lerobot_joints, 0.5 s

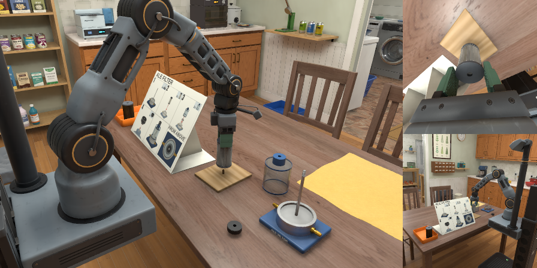R joints -7 30 104 0 45 -143, 512 55 901, 1 0 -100, -51 -86 -1, 53. Torso joints 483. Base. Camera -44 -634 1358, 50 74 -45, 83 -56 0
{"j1.pos": -6.8, "j2.pos": 30.2, "j3.pos": 104.5, "j4.pos": 0.3, "j5.pos": 44.8, "j6.pos": -143.1, "grip.pos": 56, "t1.pos": 483.3, "forward.pos": 0.0, "left.pos": 0.0, "turn_left.pos": 0.0}

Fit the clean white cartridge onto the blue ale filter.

{"j1.pos": 2.9, "j2.pos": 22.2, "j3.pos": 100.5, "j4.pos": 0.4, "j5.pos": 57.0, "j6.pos": -144.2, "grip.pos": 46, "t1.pos": 483.2, "forward.pos": 0.0, "left.pos": 0.0, "turn_left.pos": 0.0}
